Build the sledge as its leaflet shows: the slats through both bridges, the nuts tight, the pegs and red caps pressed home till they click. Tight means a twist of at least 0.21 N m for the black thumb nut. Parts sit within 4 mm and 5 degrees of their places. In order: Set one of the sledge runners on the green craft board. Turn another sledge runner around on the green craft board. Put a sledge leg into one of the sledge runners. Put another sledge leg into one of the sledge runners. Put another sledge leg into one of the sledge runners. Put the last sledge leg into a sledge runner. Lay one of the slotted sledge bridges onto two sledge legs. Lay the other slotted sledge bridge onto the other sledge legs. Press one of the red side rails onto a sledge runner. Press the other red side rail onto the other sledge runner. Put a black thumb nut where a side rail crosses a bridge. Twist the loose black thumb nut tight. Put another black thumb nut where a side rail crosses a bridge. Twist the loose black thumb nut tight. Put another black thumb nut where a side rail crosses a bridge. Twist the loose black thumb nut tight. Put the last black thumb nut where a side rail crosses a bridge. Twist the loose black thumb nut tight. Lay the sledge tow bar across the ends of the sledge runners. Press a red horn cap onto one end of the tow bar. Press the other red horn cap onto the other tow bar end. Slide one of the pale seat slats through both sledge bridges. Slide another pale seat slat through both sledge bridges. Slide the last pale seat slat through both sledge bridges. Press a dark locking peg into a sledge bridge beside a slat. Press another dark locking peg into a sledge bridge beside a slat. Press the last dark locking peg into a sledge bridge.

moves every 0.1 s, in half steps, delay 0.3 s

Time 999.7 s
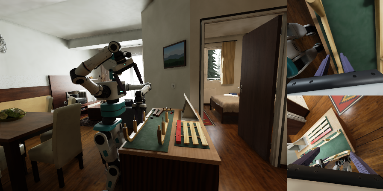C508 R483517460533591525426542447128e398493458 L484606547495599489592500462043e510527626

L499504496498496499500
hold
L500500500
hold
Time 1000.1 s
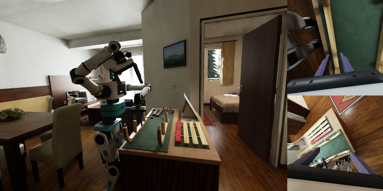C508 R483516460533591525426542447128e398493458 L483610543496599487596500473043e509530622

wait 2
L493500481493500502500
L488498465484500505500
L488498465484502505500
L490498472486502504500
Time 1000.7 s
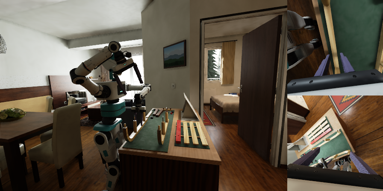C508 R483516460533591525426542447128e398493458 L483610541496599484596500473043e509531622

L493500481491500501500
L497500491496500501500
L499500497497500501500
hold
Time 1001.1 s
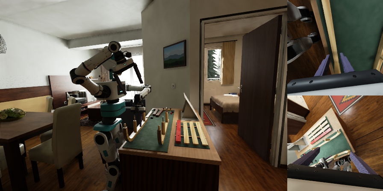C508 R483516460533591525426542447128e398493458 L481610535493597475596500472043e509533623

hold
hold
hold
L505500518e505492516
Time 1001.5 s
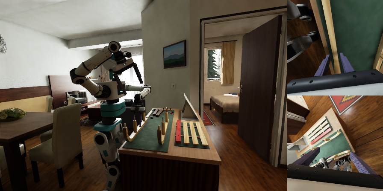C508 R483516460533591525426542447128e398493458 L480610535492596473596500472043e509534623

L510500535e510488535
L512500535
L508500528
L505500518
L503500509
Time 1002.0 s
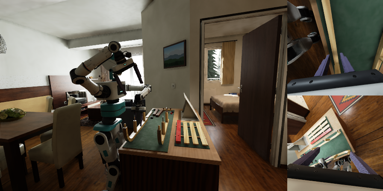C508 R483516460533591525426542447128e398493458 L482610540493596473596500472043e511532629

hold
hold
hold
hold
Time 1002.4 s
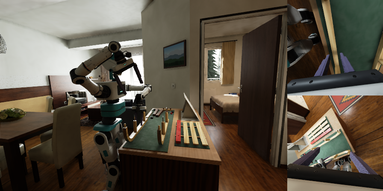C508 R483516460533591525426542447128e398493458 L483610543492596473596500472043e511532631

hold
L498520499
L497540497500498500500
L499548497
L501544498
L500528500
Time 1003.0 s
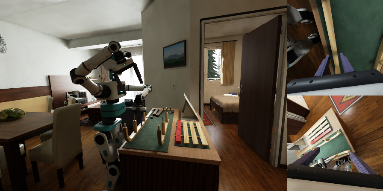C508 R483516460533591525426542447128e398493458 L483613543492596474596500473043e511533631

hold
hold
L500500500500500500460
L502500501500500500460
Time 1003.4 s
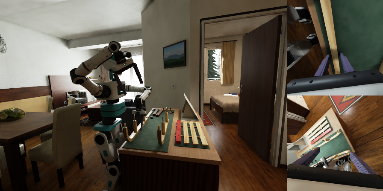C508 R483516460533591525426542447128e398493458 L482620542493596473596500473043e510538630

L500500500500500500460
hold
L500500500501500498476
hold
hold
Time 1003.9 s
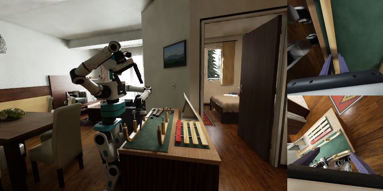C508 R483516460533591525426542447128e398493458 L483620542493596473596500473024e510538630

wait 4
L500496500
L500494500500498500500
hold
L501494498500500500500
hold
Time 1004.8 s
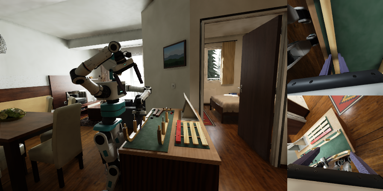C508 R483517460533591525426542447128e398493458 L482620542493596473596500473024e510538630

hold
L500496500
hold
hold
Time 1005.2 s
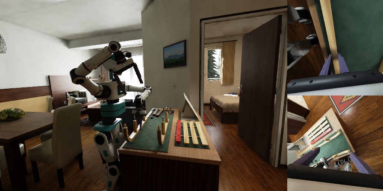C508 R483516460533591525426542447128e398493458 L483620542493596474596500474024e510538630

L500500500
L500502500
hold
hold
hold
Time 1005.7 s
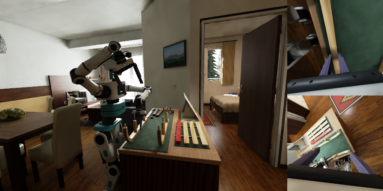C508 R483516460533591525426542447128e398493458 L483620542493596474596500474024e510538630

L499500502500500500516
hold
hold
hold
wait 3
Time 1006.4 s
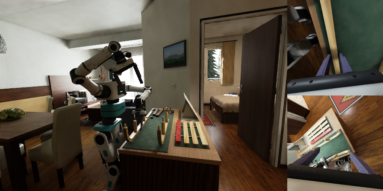C508 R483517460533591525426542447128e398493458 L483620542493596473596500474040e510538630

hold
L501472503
L504442508
L510426528503500499500
L517422552504500499504
L525422567504500499500
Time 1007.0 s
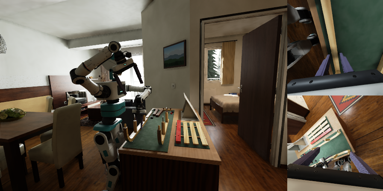C508 R483517460533591525426542447128e398493458 L483616543493596473596500474040e510537631

L527424574504500499508
L528426578504500499500
L528428578506500500504
L529428579506500500500
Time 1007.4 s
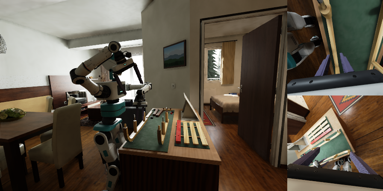C508 R483517460533591525426542447128e398493458 L487599555494597475597499474048e512527641

L529428579506500500500e481460574
L529430581506500500500e476462576
L530440585506500500500
L533466593506500500500
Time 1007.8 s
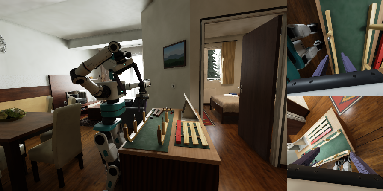C508 R483517460533591525426542447128e398493458 L493583572495597478597499474052e510518659

L537496600506500500500
L537520600506500500500
L537534600509500499500
L535540600
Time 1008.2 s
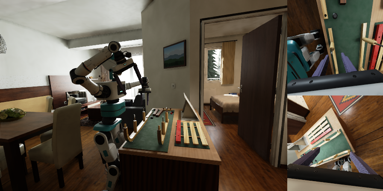C508 R483517460533591525426542447128e398493458 L502573594496598482597499474052e502514681

L535540600507500498500e448520565
L536540598507500498500e449518555
L537538596507500498500e448516551
L536540598507500498500
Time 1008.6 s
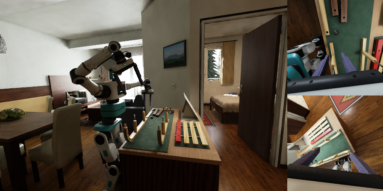C508 R483516460533591525426542447128e398493458 L510581616497599486597500474052e491520698

L538538598507500498500
L536540598507500498500
L536540598507500498500
L536540598507500498500
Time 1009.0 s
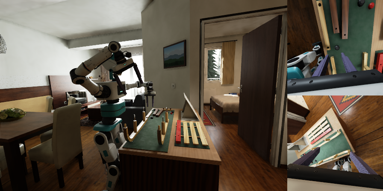C508 R483516460533591525426542447128e398493458 L518589638498599490596500474052e479524708

L536538598507500498500
L536538598507498498500
L537540596505498497500
L537538596505500497500
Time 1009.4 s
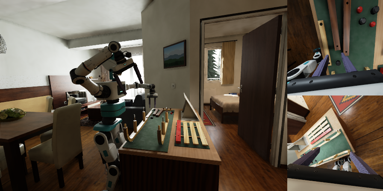C508 R483516460533591525426542447128e398493458 L525597657498600494596500473052e472527713

L534536591507500498500
L526528571
L517518545503500497500
L509510524
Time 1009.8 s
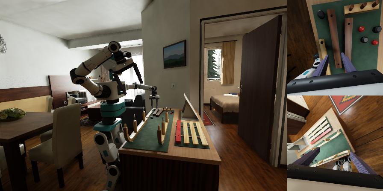C508 R483516460533591525426542447128e398493458 L533607681499600498597500474052e467529715

L505504512503500499500
hold
hold
L501500498
